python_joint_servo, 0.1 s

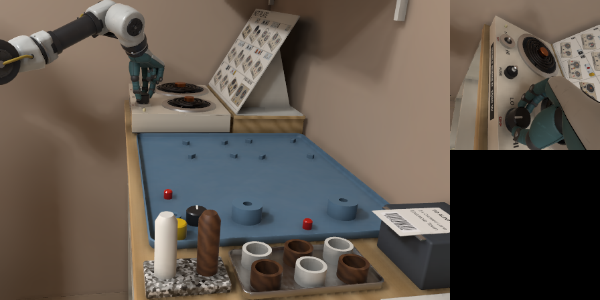R joints 42 -4 72 12 -79 -25, 641 -150 94, 2 -2 -100, 88 47 1, 29, tips 16 24 124, 24 68 125, 6 67 125, -10 43 56, -22 42 51. Torso joints 423. Base. Camera -68 -1214 369, 66 68 -32, 73 -68 6
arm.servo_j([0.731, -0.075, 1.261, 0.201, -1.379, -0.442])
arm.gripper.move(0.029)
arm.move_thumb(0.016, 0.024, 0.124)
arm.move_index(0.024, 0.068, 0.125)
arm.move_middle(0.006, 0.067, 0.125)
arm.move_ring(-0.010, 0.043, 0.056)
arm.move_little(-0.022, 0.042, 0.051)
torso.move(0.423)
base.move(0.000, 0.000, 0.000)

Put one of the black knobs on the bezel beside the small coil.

arm.gripper.move(0.028)
arm.move_thumb(0.016, 0.023, 0.124)
arm.move_index(0.024, 0.069, 0.125)
arm.move_middle(0.007, 0.068, 0.125)
arm.move_ring(-0.011, 0.043, 0.056)
arm.move_little(-0.021, 0.042, 0.051)
